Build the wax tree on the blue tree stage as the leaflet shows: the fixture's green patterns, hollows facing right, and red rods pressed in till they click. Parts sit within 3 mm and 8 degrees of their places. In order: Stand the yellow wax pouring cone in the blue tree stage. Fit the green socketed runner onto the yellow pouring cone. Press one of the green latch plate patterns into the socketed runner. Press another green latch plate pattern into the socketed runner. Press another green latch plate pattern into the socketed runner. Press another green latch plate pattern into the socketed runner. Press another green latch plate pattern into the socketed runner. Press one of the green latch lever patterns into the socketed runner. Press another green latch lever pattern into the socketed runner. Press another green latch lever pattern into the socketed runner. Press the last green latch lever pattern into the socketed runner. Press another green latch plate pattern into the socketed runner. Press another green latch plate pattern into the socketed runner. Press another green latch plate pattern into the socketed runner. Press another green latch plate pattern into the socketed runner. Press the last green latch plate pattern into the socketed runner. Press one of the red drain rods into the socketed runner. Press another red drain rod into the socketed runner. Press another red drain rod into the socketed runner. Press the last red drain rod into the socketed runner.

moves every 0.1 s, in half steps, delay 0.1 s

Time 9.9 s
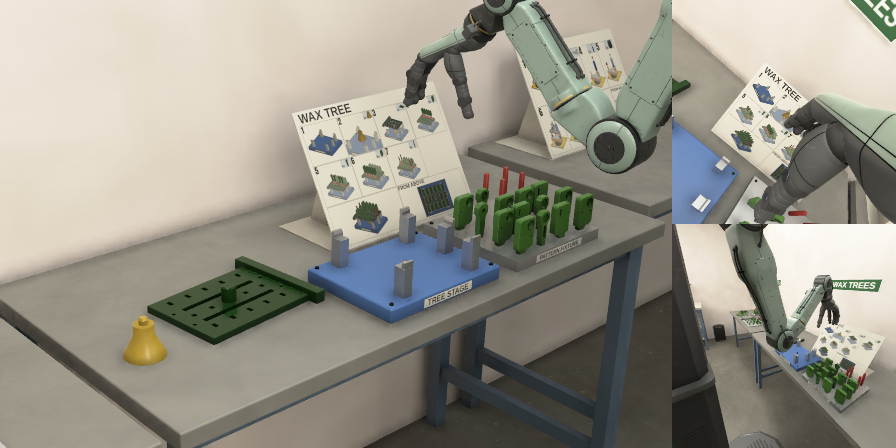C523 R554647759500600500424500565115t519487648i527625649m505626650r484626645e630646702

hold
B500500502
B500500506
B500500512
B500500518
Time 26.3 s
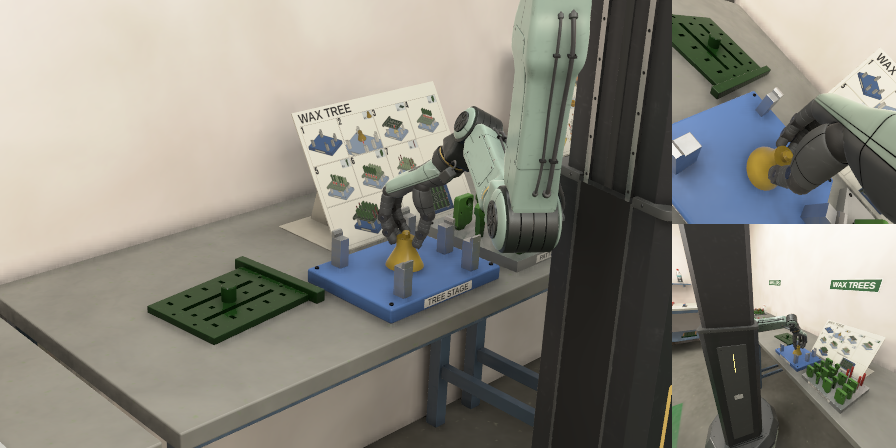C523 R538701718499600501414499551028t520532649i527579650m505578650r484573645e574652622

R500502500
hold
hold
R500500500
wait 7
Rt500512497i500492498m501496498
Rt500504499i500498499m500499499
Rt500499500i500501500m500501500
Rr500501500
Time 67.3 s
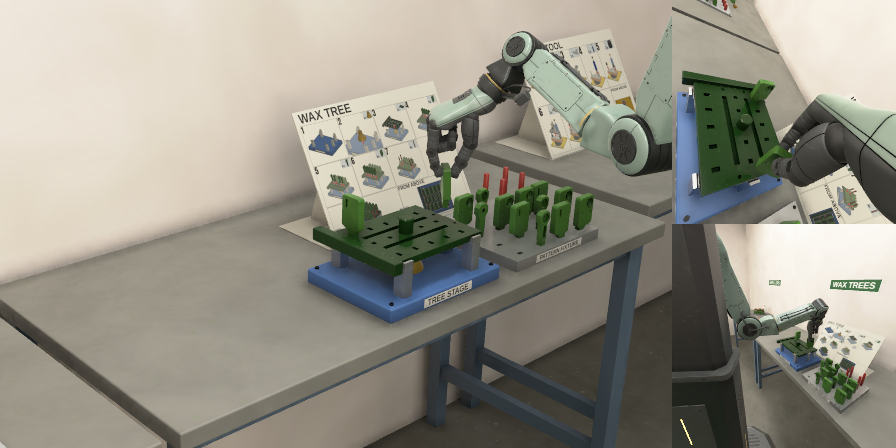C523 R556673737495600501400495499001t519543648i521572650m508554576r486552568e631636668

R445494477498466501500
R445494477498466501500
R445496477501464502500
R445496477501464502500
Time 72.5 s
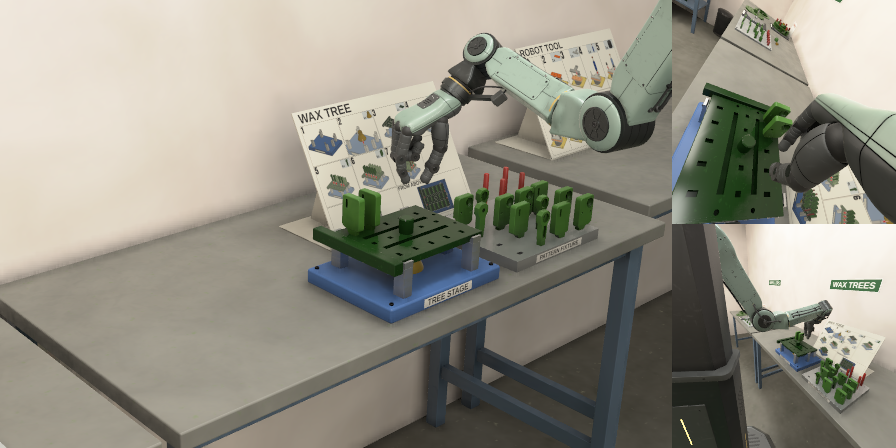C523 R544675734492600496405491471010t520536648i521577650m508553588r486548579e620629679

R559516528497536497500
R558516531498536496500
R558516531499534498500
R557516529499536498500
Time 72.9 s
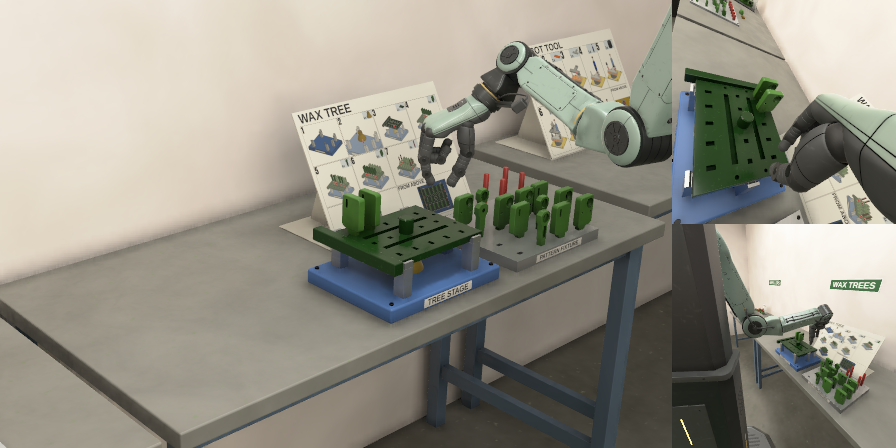C523 R557679741492600496400492499010t520536648i521577650m508553589r486548580e629634673

R557516529499536498500
R559516528499536498500
R559516528497536499500
R557516529497536499500
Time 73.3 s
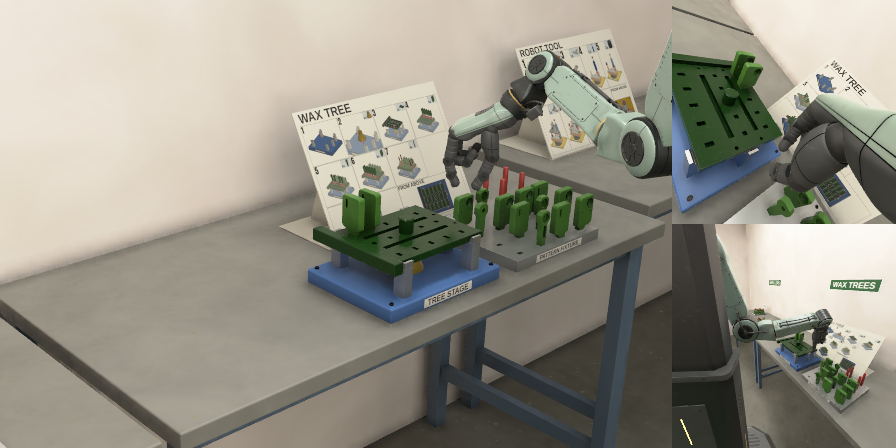C523 R570682747492600497404493527010t520536648i521577650m508553589r486548580e635637667

R558516531499534498500
R557518529499534498500
R557518529500536500500
R557518529500536500500
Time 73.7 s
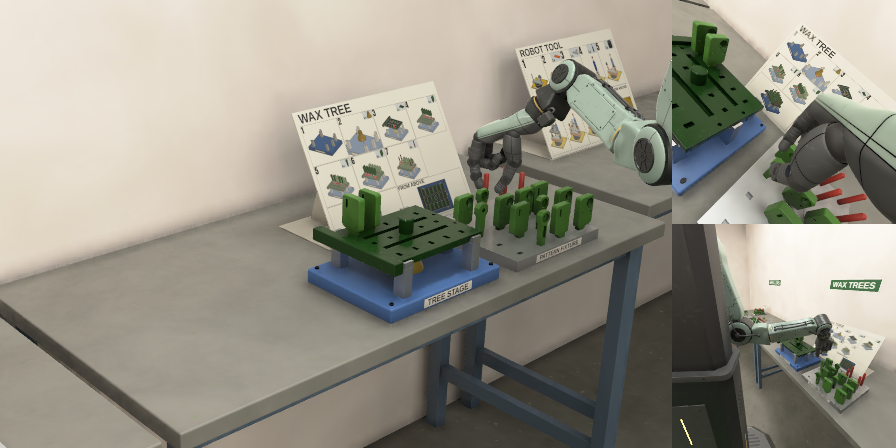C523 R583686754491600497415494552010t520536648i521577650m508553589r486548580e639638662

R557522529497536499500
R554526528497534499500
R554536526500526500500
R546544523502516499500
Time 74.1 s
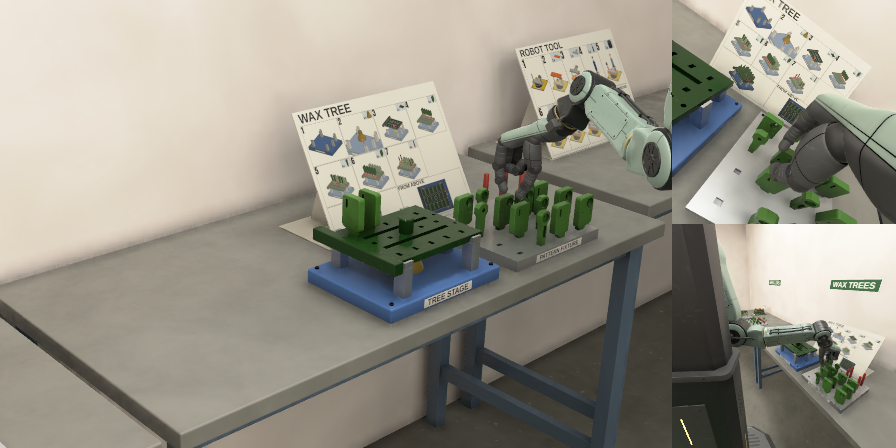C523 R596691761489599498432495573010t520536648i521577650m508553589r486548580e642639659

R526544514
R509538505
R499522498
R498506496500500500500
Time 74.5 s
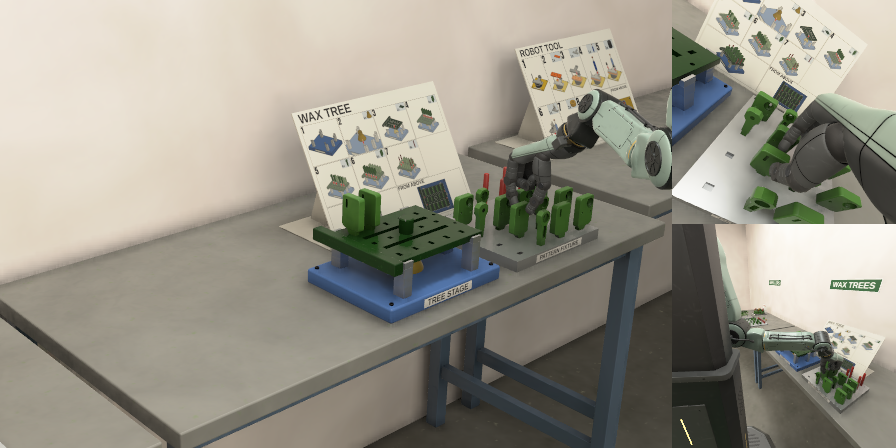C523 R601700763490599498435495576010t520536648i521577650m508553589r486548580e643639660

R499500498
R500500500
hold
Rt500504500i500496500
hold
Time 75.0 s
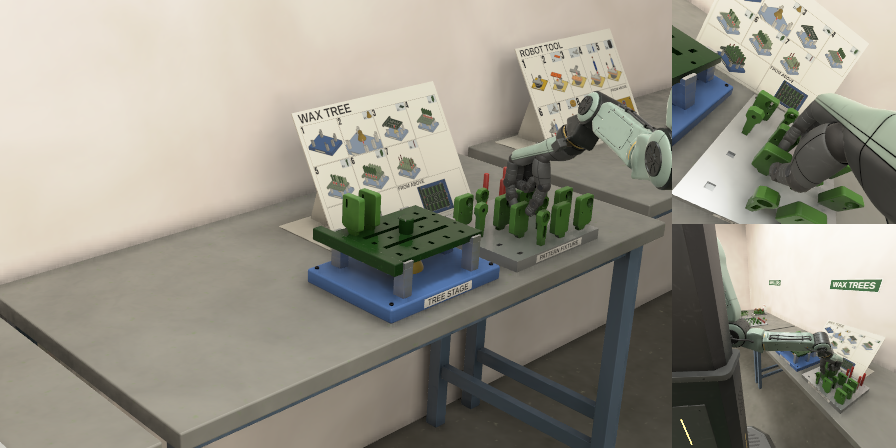C523 R601701763490599498435494576010t520536648i521577650m508553589r486548580e643639660

Ri500496500
Rt499503500i500496500
Rt499503500i500496500
Rt499500500i501496500
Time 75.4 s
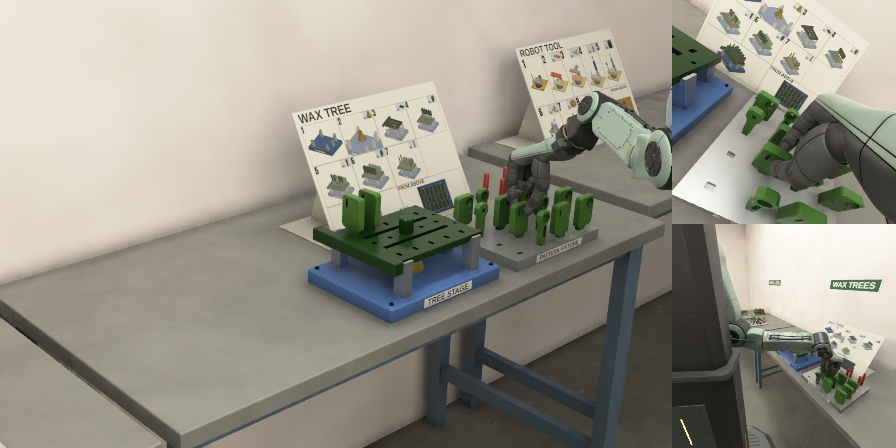C523 R601701763490599498435494576004t520540648i521573650m508553589r486548580e643639660

Rt500502499i500498499
Rt501506498i501495498m500500497r500500497
Rt501510497i501492497m500500496r500500496
R500496500
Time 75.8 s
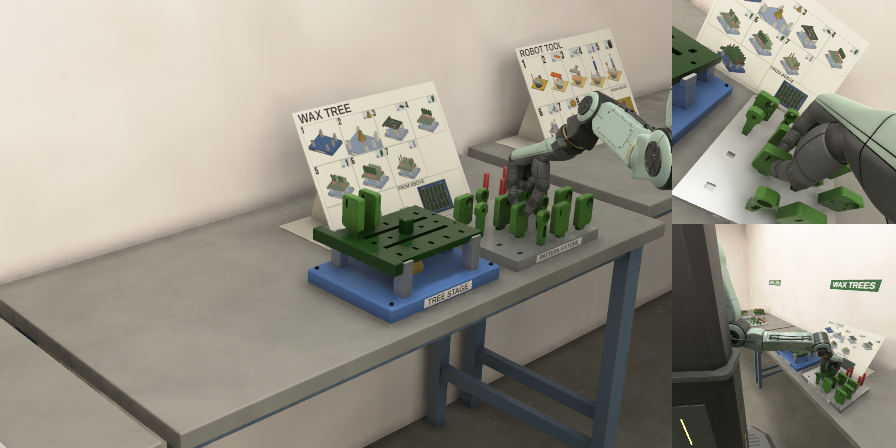C523 R601701763490599498435495576003t519540648i521571650m508553589r486548579e643639660

R500478500m500500496r500500496
R497458499500502500500m500500496
R489442494500512500500m500500496r500500497
R480434489500522500500m500500496r500501497
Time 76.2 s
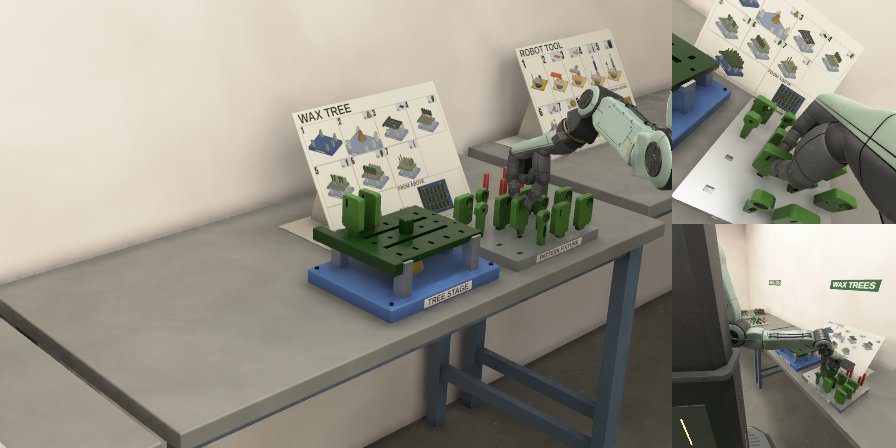C523 R600694763490599499437494577002t519541648i521570650m508553583r486548573e643639658

R471440485500528500500
R462452480500534500500m500500497r500501497
R455462479500536500500m500500497r500501497
R450470477500536500500
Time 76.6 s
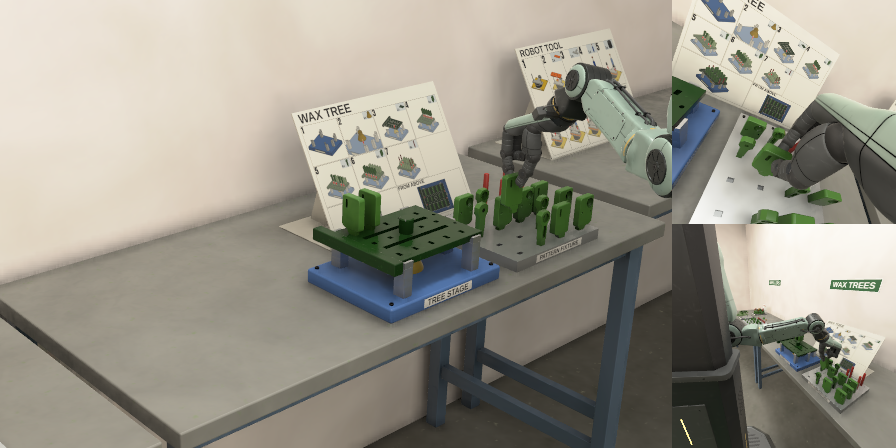C523 R594683760489599501454494588002t519541648i521570650m508553579r486549570e642640653

R446478474498534501500t502509498m500501498r500501498
R444482473498534501500
R444486473500536500500
R444488473500536500500
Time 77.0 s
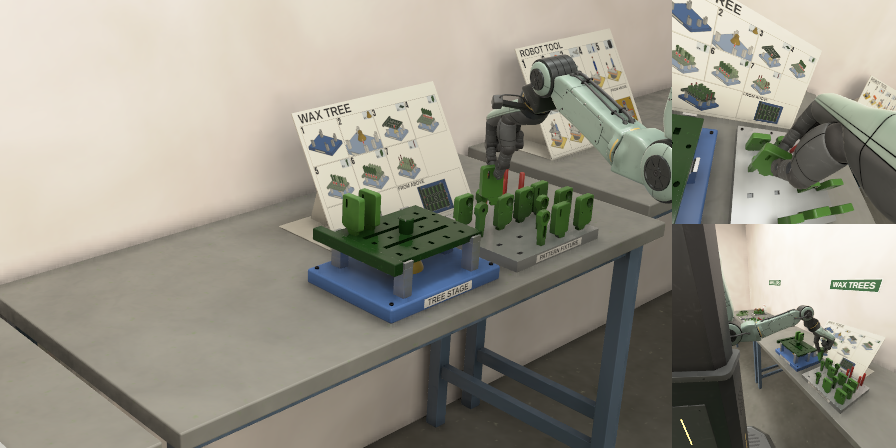C523 R583677754490599503479495598002t520541648i521570650m508554576r486551568e640641650

R444490473500536500500
R442492474500536500500
R442494474498534501500
R444494473498534501500
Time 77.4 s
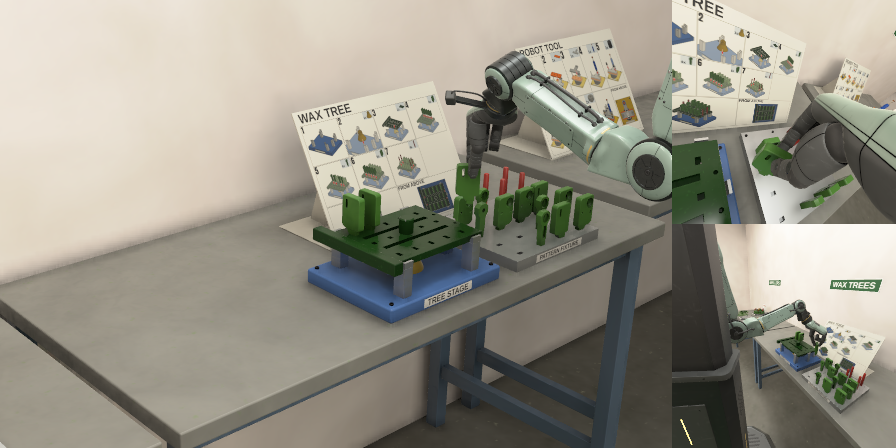C523 R570675748492599507508494600002t520541648i521571650m508554576r486551567e633640652

R444492473500536500500
R441492472500536500500
R441492472497534499500
R444492473497534499500
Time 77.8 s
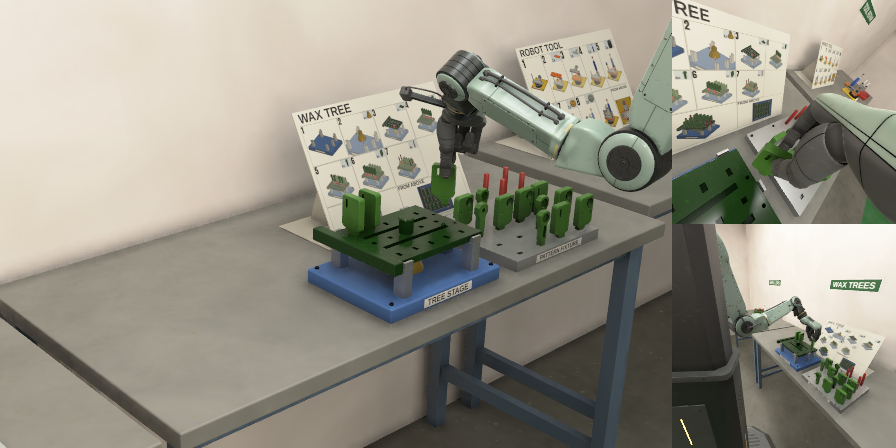C523 R557674742493599509535494594002t520541648i521571650m508554576r486551567e622637656

R444492473500536500500
R444494473500536500500
R442496474498534501500
R442498474498534501500
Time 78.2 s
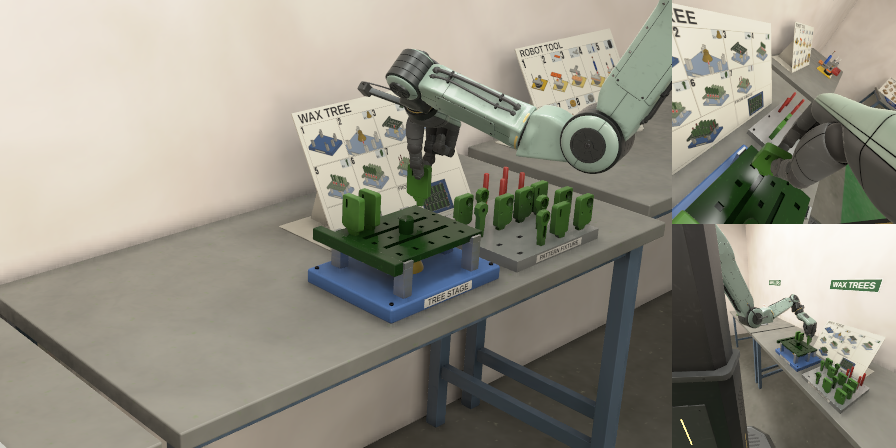C523 R543672736496599511562494578002t520541648i521571650m508554576r486551567e602628662

R441500472497528499500
R441506472497520499500
R460516481498510501500
R482524490
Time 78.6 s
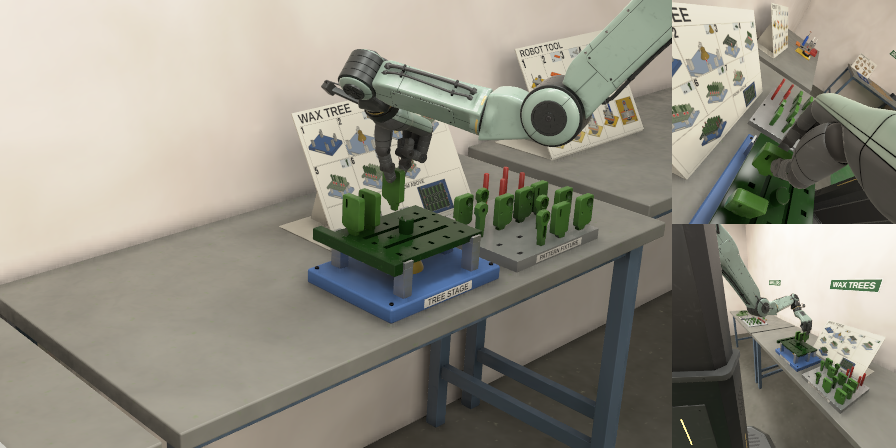C523 R532673730499599511575494566002t520541648i521571650m508554576r486551567e590620664

R497516497
hold
R500500500
hold
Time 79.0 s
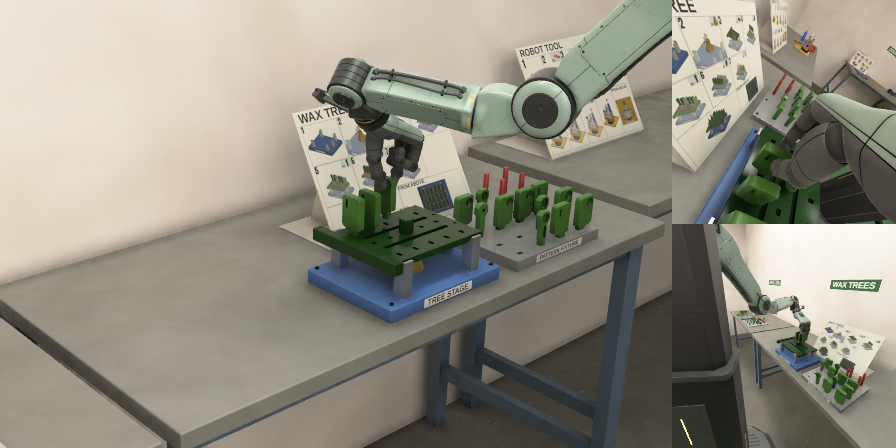C523 R529676729498599510576494565002t520541648i521571650m508554576r486551567e588619664

hold
R502506499501502502500
R501512497503504501500
R501514497
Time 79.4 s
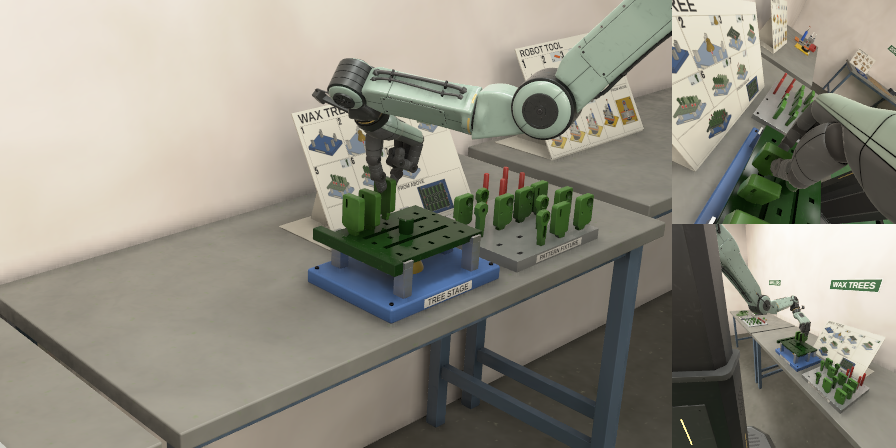C523 R529677729498599511576495564002t520541648i521571650m508554576r486551567e588619664

R500514500500500500500
R500510500
hold
hold
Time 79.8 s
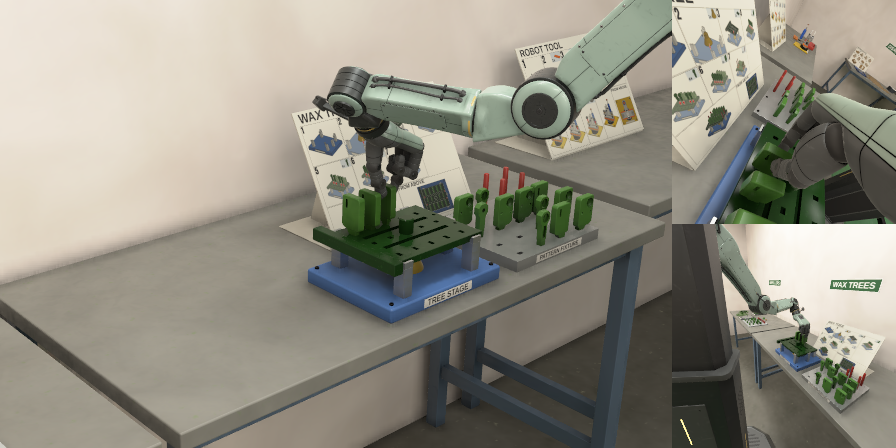C523 R529680729498599511577494564002t520541648i521571650m508554576r486551567e588619664

hold
hold
R500504500t502516495i502485495m500499501r500501501
R500508500t503525490i504476490
R500508500t504528489i505473489
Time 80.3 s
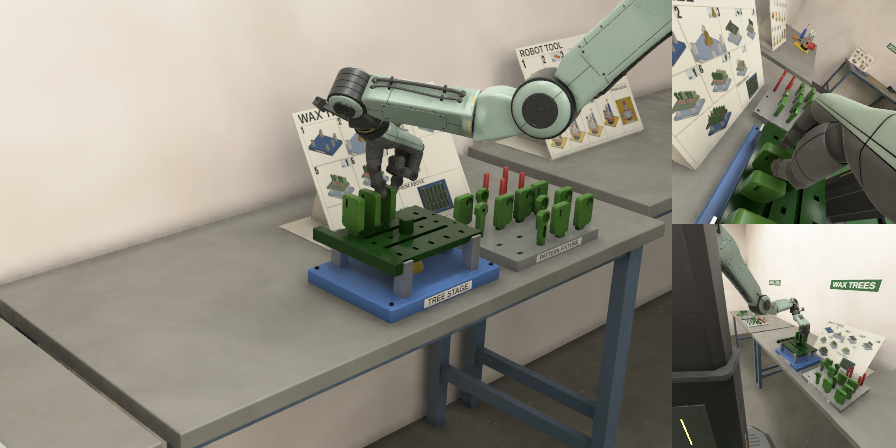C523 R529681729498599511577494564001t520542648i521570650m508554577r486551568e588619664

R500510500i505473488m500501499
R502516499i505472488r500500499
R502522499
hold
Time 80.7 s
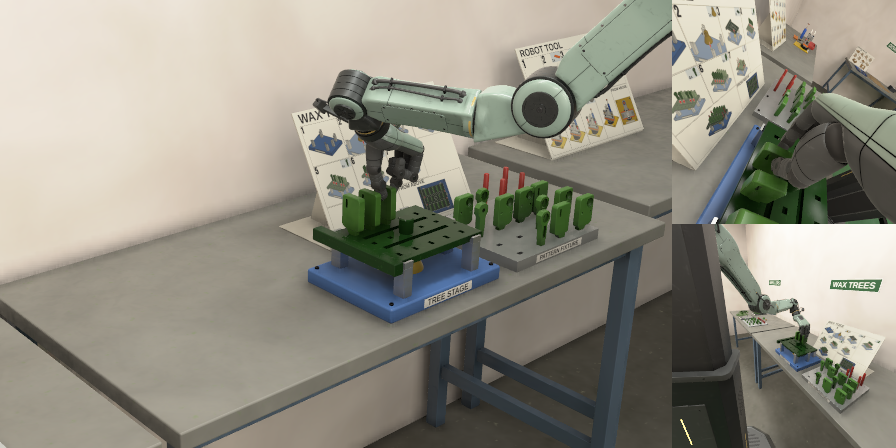C523 R529681729498599512577494564000t521543648i524570650m508554576r486552568e587618664

R500520500
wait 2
R500514500t501514496i501485495
R500508500t501500500i500499500
R498504501t500499500i500501500
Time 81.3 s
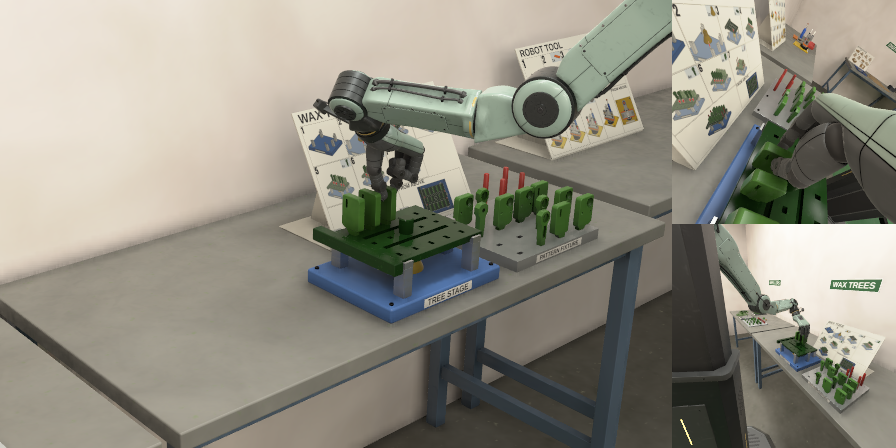C523 R529681729497599512577494563000t521543648i524570650m508554576r486552567e587618664

R498502501
R500500500t500499500i500500499
R500498500i500500499
R500492500t501496500i500503500
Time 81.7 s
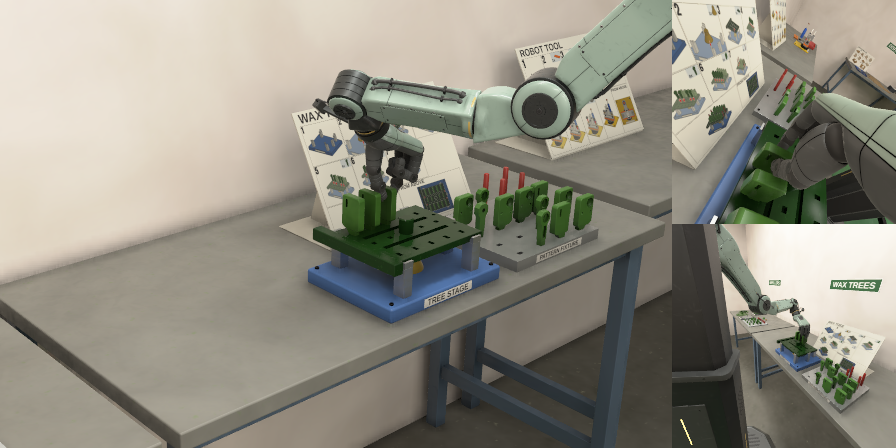C523 R529681729498599511577495564003t520541648i523573650m508554576r486552567e588619664

R501484502i500504500
R505468502t501497499i500502500
R512454503500496500500t500498500i499501500m500499505r500498505
R534456513500488500500t499498501i498501501m500500507r500497507
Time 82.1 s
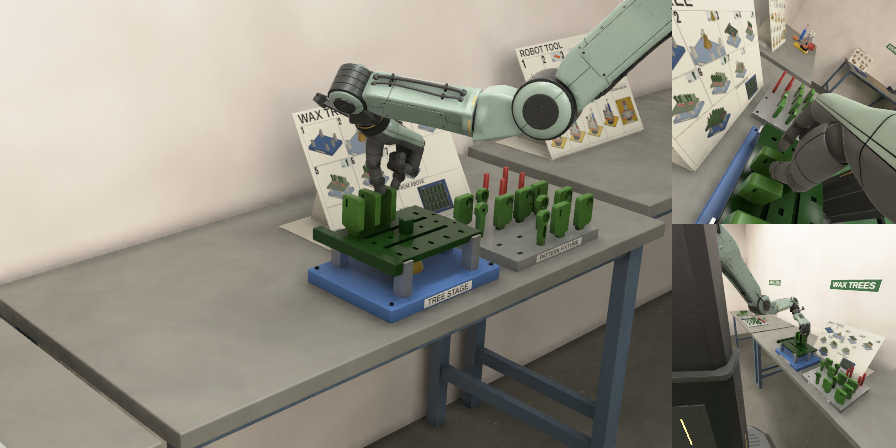C523 R530677729498599511577494564008t521537648i523576650m508554576r486552567e588619664

R556470523499478498500i498501500m500500507r500497508
R569488526499470498500m500500504r500499507
R572502527499466498500m500500503r500500505
R574510528499464498500i499501500m500500503
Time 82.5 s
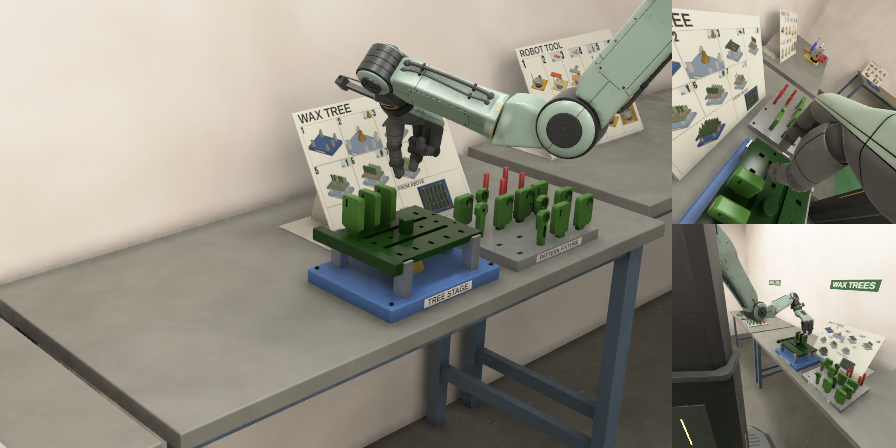C523 R540670733496599510566495575011t520535649i521577650m508554584r486548576e601627662

R572514529500464500500
R572518527502464499500m500500502r500500501
R571518525502464499500m500500502
R571518525502464499500
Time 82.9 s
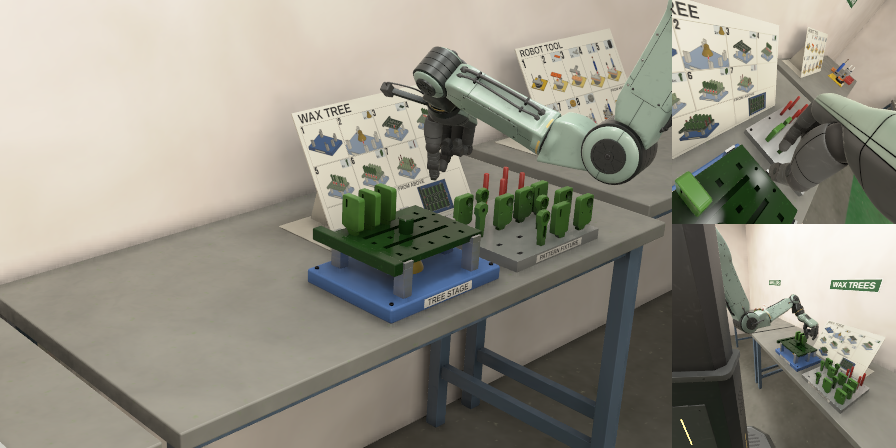C523 R556673739495600508542495591011t520535649i521578650m508554587r486548579e619636657

R570518528502464499500m500499502
R570520528501464497500
R569520526501464497500
R569520526502464499500
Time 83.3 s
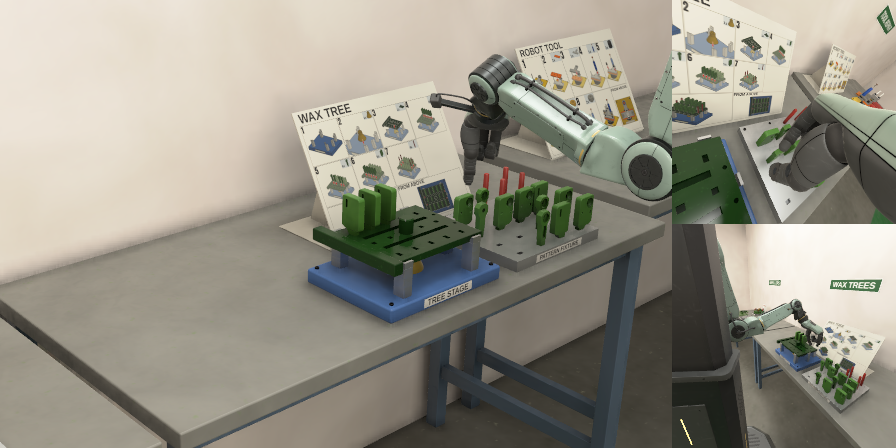C523 R572677745494600506515495599011t520535649i521578650m508553589r486548580e634640651

R570518528500464500500
R572518527500464500500
R570518528502464499500
R569520526502464499500
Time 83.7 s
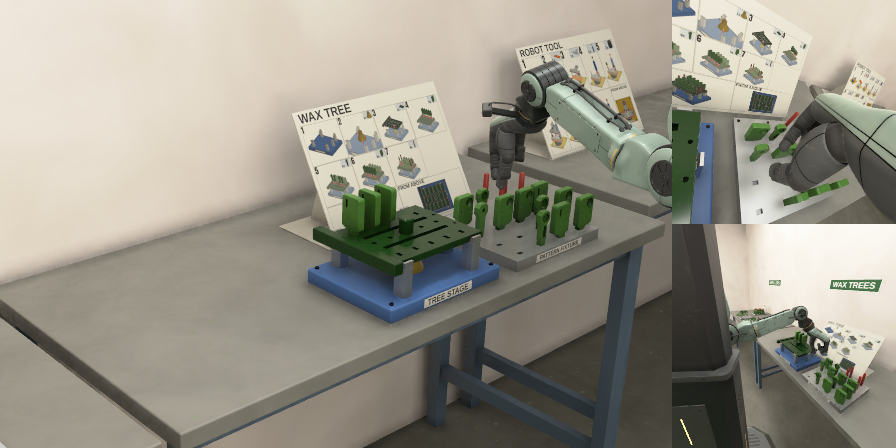C523 R587681751493600504486495599011t520535649i521578650m508553589r486548580e642641646

R569520526502464499500
R570520528501464497500
R570520528501464497500
R567524527502464499500
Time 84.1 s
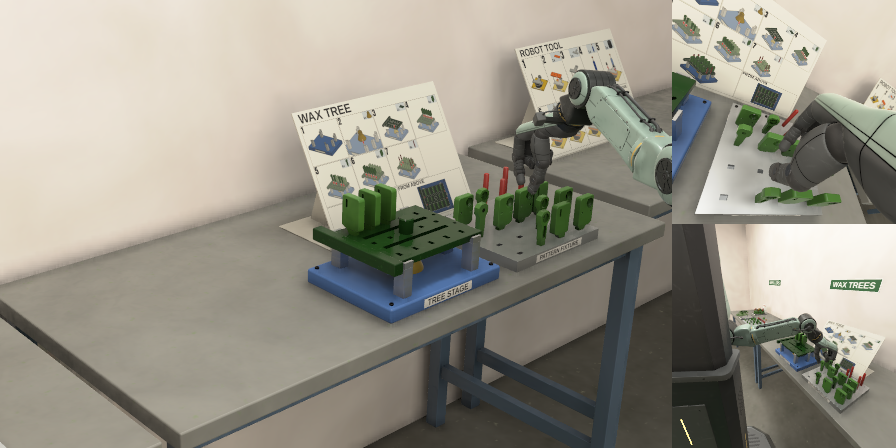C523 R603686757493600502459495591011t520535649i521578650m508553589r486548580e644641647

R567528527502466499500
R564536524501474497500
R556544521501484497500
R534546513
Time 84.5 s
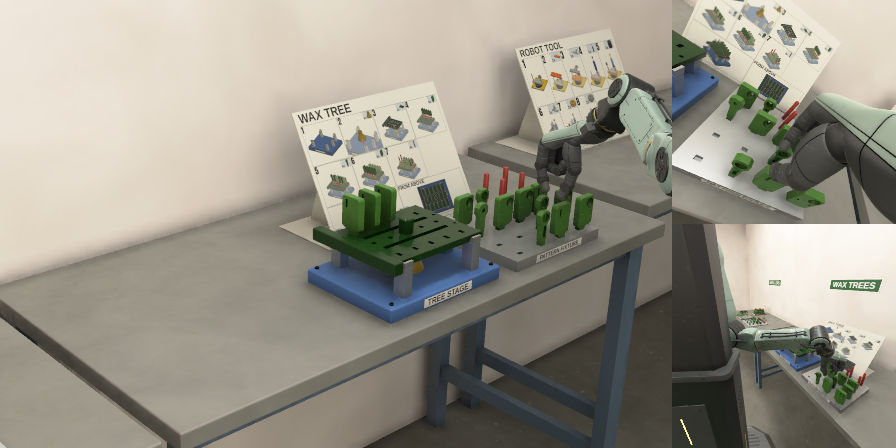C523 R617692762493600502438494578011t520535649i521578650m508553589r486548580e646640655

R511540504499498498500
R499524498
hold
R500500500
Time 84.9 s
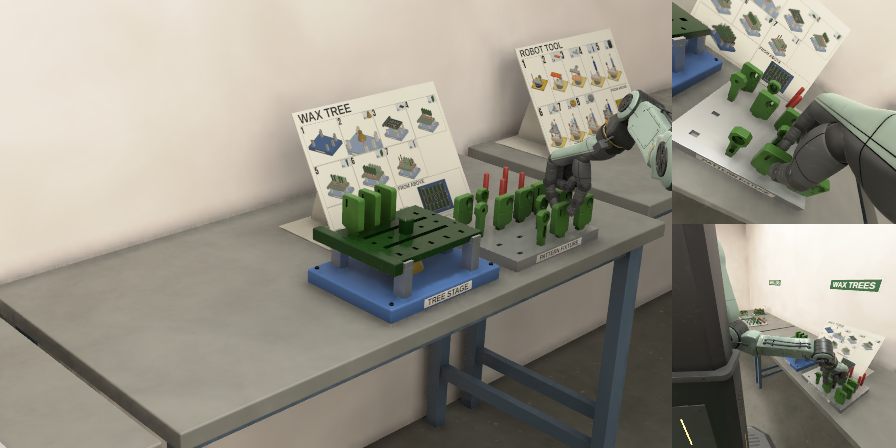C523 R622700764493600501435495576011t520535649i521578650m508553589r486548580e647639658

hold
Rt500501500
R502500499t499505500i500496500
R504500500
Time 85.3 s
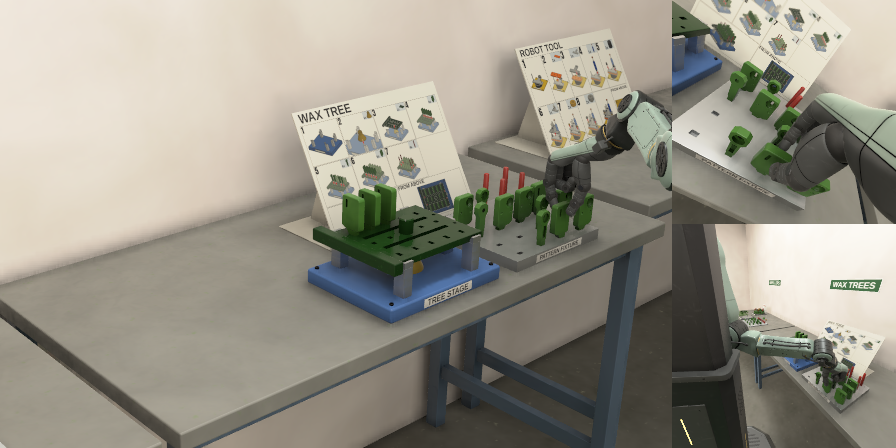C523 R622700764494600501435495576010t520536649i521578650m508553589r486548580e647639658

Rt500505500i501496500
Rt500505500i500496500
Ri500496500
Rt500501500i500499500
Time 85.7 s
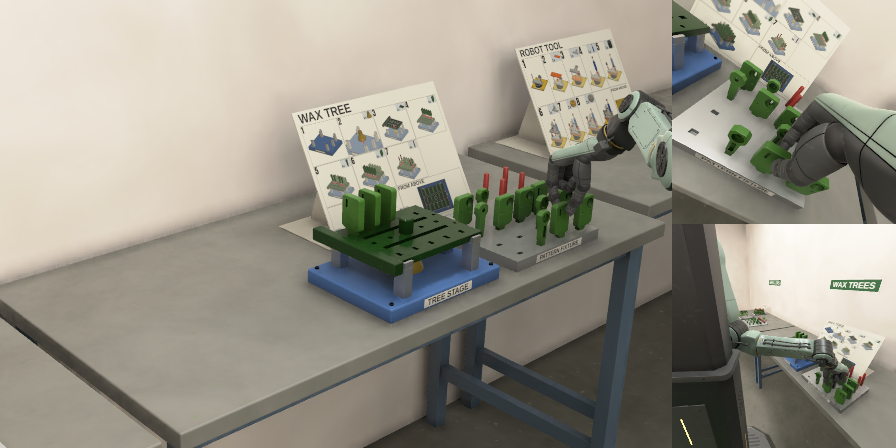C523 R622701764494600501435495576002t519541649i521573650m508553589r486548580e647639658

Rt501504498i501496498m500500499r500500499
Rt501508497i501492497m500499496r500500496
Rt501510497i501491497
R500496500m500500496r500500496
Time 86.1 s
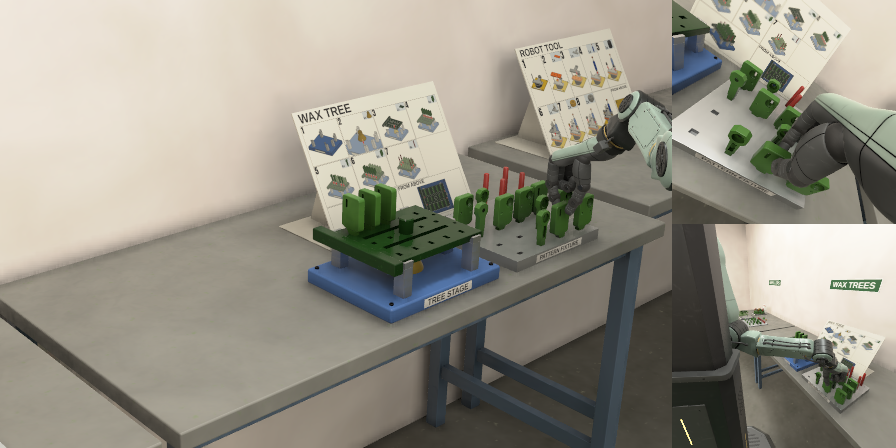C523 R622701764494600501435495576001t520542648i521572650m508552587r486548577e647639658

R500480500m500500496r500500497
R499460498500502500500m500500496r500500497
R497438497500510500500m500500496r500501497
R492424497500518500500
